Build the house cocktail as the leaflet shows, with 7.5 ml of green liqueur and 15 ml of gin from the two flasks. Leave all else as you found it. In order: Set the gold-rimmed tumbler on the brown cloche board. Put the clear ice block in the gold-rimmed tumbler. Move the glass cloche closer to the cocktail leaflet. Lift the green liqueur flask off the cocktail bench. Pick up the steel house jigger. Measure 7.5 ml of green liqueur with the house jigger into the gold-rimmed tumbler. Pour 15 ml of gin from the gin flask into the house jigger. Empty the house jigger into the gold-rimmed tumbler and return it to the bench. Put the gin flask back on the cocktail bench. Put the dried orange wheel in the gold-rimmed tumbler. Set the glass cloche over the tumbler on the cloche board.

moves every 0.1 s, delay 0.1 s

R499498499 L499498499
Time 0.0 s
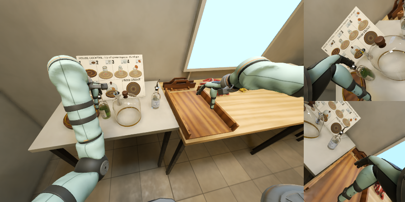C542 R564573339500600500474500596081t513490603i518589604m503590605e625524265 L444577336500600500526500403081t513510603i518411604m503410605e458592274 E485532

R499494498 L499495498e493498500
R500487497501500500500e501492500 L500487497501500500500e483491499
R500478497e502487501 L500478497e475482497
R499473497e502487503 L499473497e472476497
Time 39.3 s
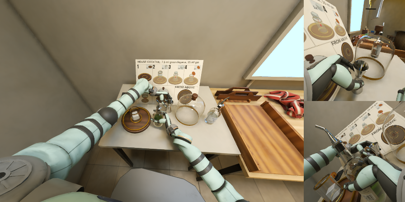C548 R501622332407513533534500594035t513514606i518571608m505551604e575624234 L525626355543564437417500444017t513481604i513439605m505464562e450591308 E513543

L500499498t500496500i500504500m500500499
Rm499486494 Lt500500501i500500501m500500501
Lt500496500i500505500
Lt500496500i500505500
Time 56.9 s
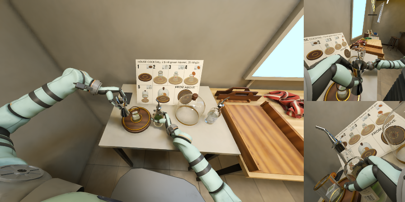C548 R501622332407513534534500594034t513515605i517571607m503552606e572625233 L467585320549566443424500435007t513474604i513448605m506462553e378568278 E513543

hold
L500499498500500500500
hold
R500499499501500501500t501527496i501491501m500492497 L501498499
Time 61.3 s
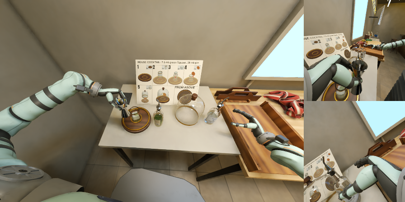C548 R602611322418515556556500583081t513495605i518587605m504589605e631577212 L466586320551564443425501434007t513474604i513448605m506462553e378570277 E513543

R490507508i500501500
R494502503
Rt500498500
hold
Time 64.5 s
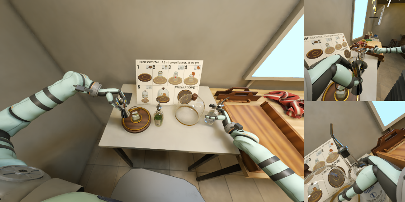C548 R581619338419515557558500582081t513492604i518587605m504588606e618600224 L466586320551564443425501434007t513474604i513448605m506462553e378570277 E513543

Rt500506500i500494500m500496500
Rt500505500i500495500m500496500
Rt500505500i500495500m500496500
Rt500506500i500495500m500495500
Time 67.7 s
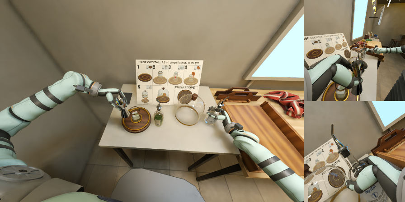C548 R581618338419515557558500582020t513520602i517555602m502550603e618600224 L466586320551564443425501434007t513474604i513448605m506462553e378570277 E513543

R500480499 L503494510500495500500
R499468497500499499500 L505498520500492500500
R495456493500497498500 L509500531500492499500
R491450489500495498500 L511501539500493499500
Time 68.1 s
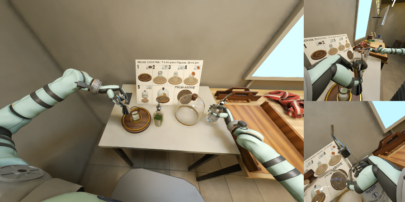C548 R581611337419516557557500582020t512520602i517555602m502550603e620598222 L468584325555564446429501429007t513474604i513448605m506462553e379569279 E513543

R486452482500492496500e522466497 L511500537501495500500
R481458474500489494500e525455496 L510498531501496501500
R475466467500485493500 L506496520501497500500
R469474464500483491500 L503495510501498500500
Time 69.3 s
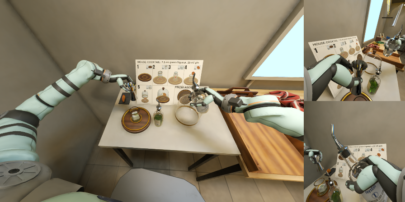C548 R538578324421561509504490599020t512520602i517555602m502550603e629559250 L474584345560564452437501423007t513474604i513448605m506462553e388572291 E513543

R457490530500494481500
R459494530500495481500
R460498528501495481500t503533487i500484496m502488495e451478547
R461503525501495482500e451480539
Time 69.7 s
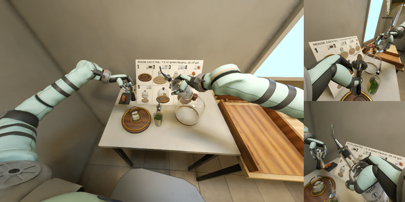C548 R520576337441581501491492599020t512520602i517555602m502550603e612552276 L473584345560564452437501423007t513474604i513448605m506462553e388572291 E513543

R465510521501496483500
R470516516502497484500
R479518510502499488500
R487517504502500492500
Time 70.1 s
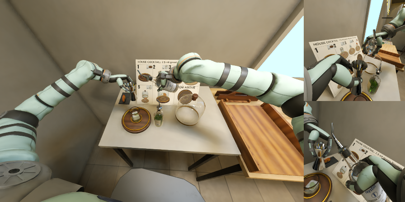C548 R505581346463593499482494598021t512520602i517555603m504550603e592546290 L474584344560564452437501423007t513474604i513448605m506462553e388572291 E513543

R494512500502500495500
R498506499501500497500
R499502499
hold
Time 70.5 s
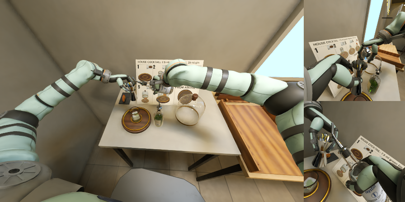C548 R501588348471596500482494598021t512520602i517555603m504550603e586548292 L474584344560564452437501423007t513474604i513448605m506462553e388572291 E513543

hold
hold
hold
hold
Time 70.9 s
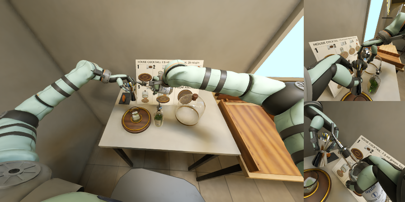C548 R501588348471596500482494598021t512520602i517555603m504550603e586548293 L474584344560564452437501423007t513474604i513448605m506462553e388572291 E513543

R502497498
L502498498
hold
R501498498
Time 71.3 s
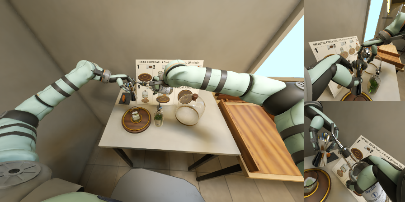C548 R501588348471596500482494598021t512520602i517555603m504550603e586548293 L474584344560564452437501423007t513474604i513448605m506462553e388572291 E513543

hold
hold
R504495499501500495500
R507493500503500490500
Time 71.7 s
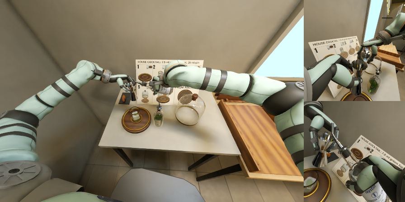C548 R501589348472596500482494598021t512520602i517555603m504550603e586547293 L474584344560564452437501423007t513474604i513448605m506462553e388572291 E513543

R510488501505499482500 Lt500487496
R512483502506499475500
R511476502506500471500
R509470501506500470500
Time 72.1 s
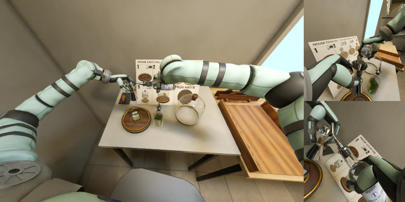C548 R506585349496600506479493598021t512520602i517555603m504550603e581539294 L474584344560564452437501423007t513474604i513448605m506462553e388572291 E513543

R505467499506500470500
R503467498506500472500
R501474498505500479500
R500482498503500486500
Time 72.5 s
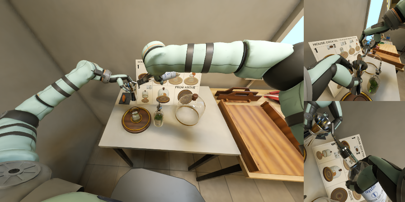C548 R510573350537591515476493597021t512520602i517555603m504550603e569524293 L474584344560564452437501423007t512474604i513448605m506462553e389572291 E513543

R500490498501500493500
hold
hold
hold
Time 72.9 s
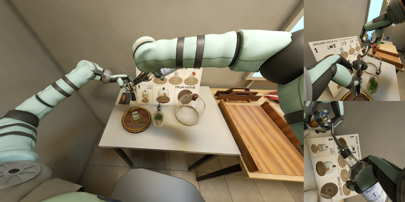C548 R510568350549586518476494597021t512520602i517555603m504550603e564521293 L474584344560564452437501423007t512474604i513448605m506462553e389572291 E513543

Rt504533486
hold
hold
hold
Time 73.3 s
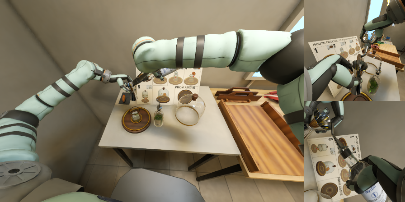C548 R510568350549586518476494597020t513520602i517555603m504550603e564521293 L474584344560564452437501423007t512474604i513448605m506462553e389572291 E513543

hold
hold
hold
hold
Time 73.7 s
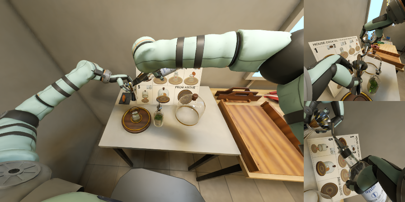C548 R510568350549586518476494597020t513520602i517555603m504550603e564521293 L474584344560564452437501423007t512474604i513448605m506462553e389572291 E513543

hold
hold
hold
hold
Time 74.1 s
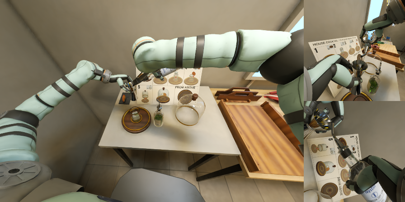C548 R510568350549586518476494597020t513520602i517555603m504550603e564521293 L474584344560564452437501423007t512474604i513448605m506462553e389572291 E513543

hold
Lt502487496
hold
hold
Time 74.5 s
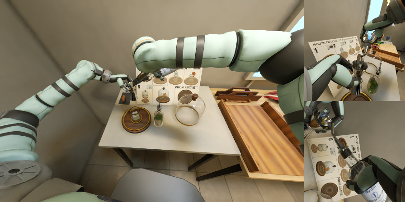C548 R510568350549586518476494597020t513520602i517555603m504550603e564521293 L474584344560564452437501423007t513474604i513448605m506462553e389572291 E513543

hold
hold
hold
hold
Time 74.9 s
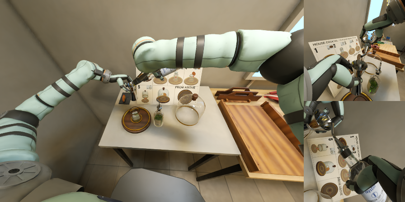C548 R510568350549586518476494597020t513520602i517555603m504550603e564521293 L474584344560564452437501423007t513474604i513448605m506462553e389572291 E513543

hold
hold
hold
hold
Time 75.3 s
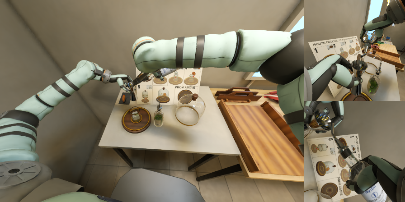C548 R510568350549586518476494597020t513520602i517555603m504550603e564521293 L474584344560564452437501423007t513474604i513448605m506462553e389572291 E513543

hold
hold
hold
hold
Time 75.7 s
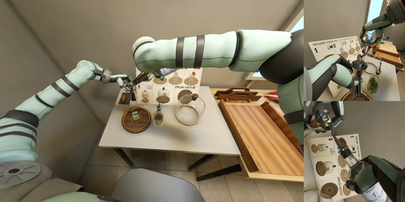C548 R510568350549586518476494597020t513520602i517555603m504550603e564521293 L474584344560564452437501423007t513474604i513448605m506462553e389572291 E513543

hold
hold
hold
hold
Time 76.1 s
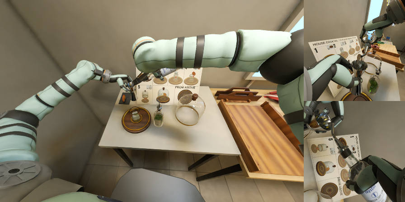C548 R510568350549586518476494597020t513520602i517555603m504550603e564521293 L474584344560564452437501423007t513474604i513448605m506462553e389572291 E513543

hold
R501503499499500505500
R502510499498500511500
R502517499497500518500
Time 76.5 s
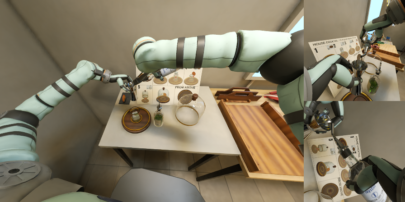C548 R510569350546587517476494597020t513520602i517555603m504550603e565522293 L474584344560564452437501423007t513474604i513448605m506462553e389572291 E513543

R500524498495500524500
R497526498494500527500
R494525497495500528500
R491523496495500528500
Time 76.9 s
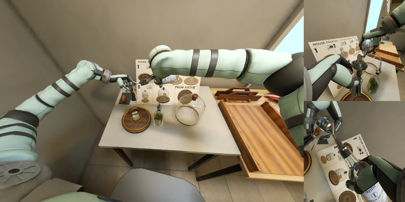C548 R508580350515598510478494597020t513520602i517555603m504550603e576532294 L474584344560564452437501423007t513474604i513448605m506462553e388572291 E513543

R489520495495500527500
R490514495496500521500
R493507497497500514500
R496502498
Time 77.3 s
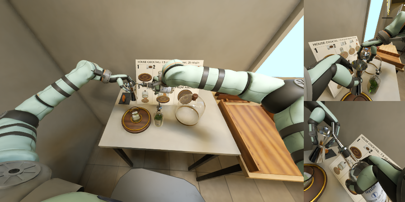C548 R501590348475597501481494598020t513520602i517555603m504550603e585549293 L474584344560564452437501423007t513474604i513448605m506462553e388572291 E513543

R499499498500500502500
hold
hold
hold
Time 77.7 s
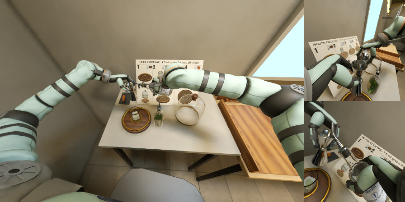C548 R501591348471596501481494598020t513520602i517555603m504550603e586550293 L474584344560564452437501423007t513474604i513448605m506462553e388572291 E513543

hold
hold
hold
hold
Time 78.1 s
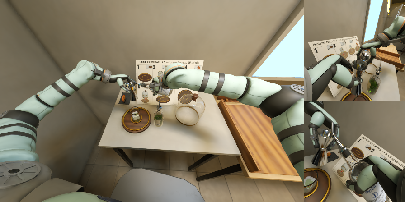C548 R501591348471596501481494598020t513520602i517555603m504550603e586550293 L474584344560564452437501423007t513474604i513448605m506462553e388572291 E513543

hold
hold
hold
R502493498500500502500 L499496502501502500500
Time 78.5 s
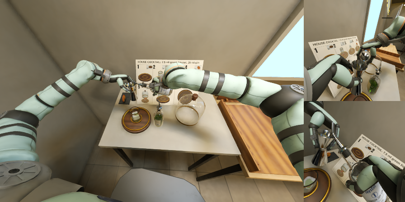C548 R501591348471596501481494598020t513520602i517555603m504550603e586550293 L474584344560564452437501423007t513474604i513448605m506462553e388572291 E513543

R503487498499500505500 L497495505501505500500
R506479496498501509500 L495498507503509501500
R511473494498501514500 L495504506506513503500
R521471488498502518500 L498515497509513505500
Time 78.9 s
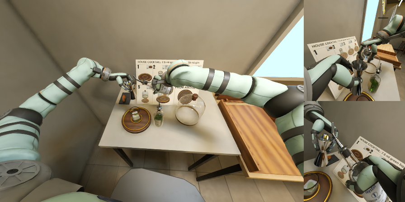C548 R501586348463593499482494598020t513520602i517555603m504550603e589550291 L472584347556565449431502428007t513474604i513448605m506462553e391572294 E513543

R531471482498503521500 L501524487512511506500
R539477476498504522500 L502525483514507507500
R544485472498505520500 L503522484516504507500
R546493471499505518500 L501515492521502508500
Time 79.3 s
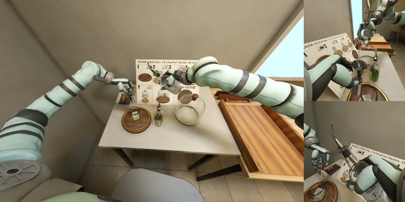C548 R515574340434575499490492599020t513520602i517555603m504550603e612555276 L471595343540580455419507442007t513474604i513448605m506462553e391576291 E513543

R546498472500505516500e541511449 L499509500525501510500e496507492
R546502472500506514500e536506446 L499507502526500511500
R546505473500506513500 L499508502526500510500
R547505475500507514500 L499507502527500510500
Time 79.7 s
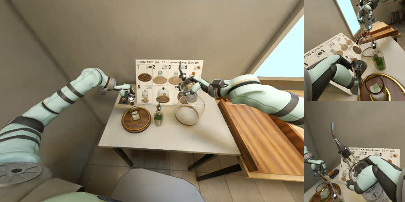C548 R532573330420559505500491600020t512520602i517555603m504550603e625558258 L470600344528595483417515446007t513474604i513448605m506462553e389578289 E513543

R548506477500508514500 L499506501527500510500
R549507482500510514500 L500504499527500511500
R549507490500512514500 L500502497527500511500e501518488
R547508502501514513500t505533487 L501500496527500510500
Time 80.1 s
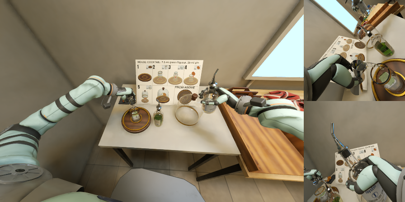C548 R556576321409538518517493598020t512520602i517555603m504550603e635555229 L470604346510595528413522455007t513474604i513448605m506462553e387585282 E513543

R543510513501517511500 L501500496527500510500
R537516522500518509500 L501499495526500510500
R533524526500518508500 L501498494526500510500
R525534523500515506500 L501498494523500509500
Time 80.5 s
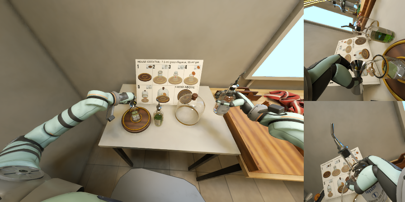C548 R572580328411525538538496592020t513520602i517555603m504549603e634569223 L470604346498580559410525464007t513474604i513448605m506462553e389592277 E513543

R517543517500511504500 L501498494519499508500
R510548511500507502500 L500498495513499505500
R506549506499505501500 L500499497508500503500
R503548503 L500499498
